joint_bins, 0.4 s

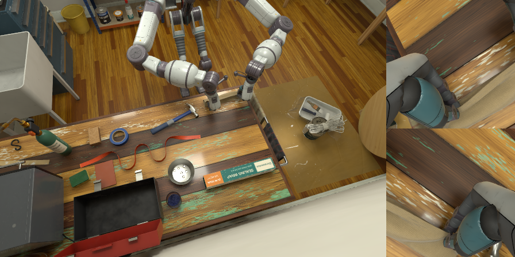R joints 101 34 -77 92 71 -87 53, 737 -80 52, -52 1 -85, 85 5 -52, 0, tips 21 51 153, 30 65 155, 4 59 154. L joints 96 37 -69 94 68 -91 49, 731 120 60, -53 0 -85, -85 6 52, 0, tips 23 -49 153, 31 -62 155, 7 -56 152. Torso joints 389. Base. Camera 1425 -410 1192, -43 13 -90, 28 96 0

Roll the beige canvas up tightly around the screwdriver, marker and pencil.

129 114 130 92 149 115 107 0 128 128 128 128 128 128 128 128 128 131 114 128 94 146 114 111 0 128 128 128 128 128 128 128 128 128 128 128 128 128
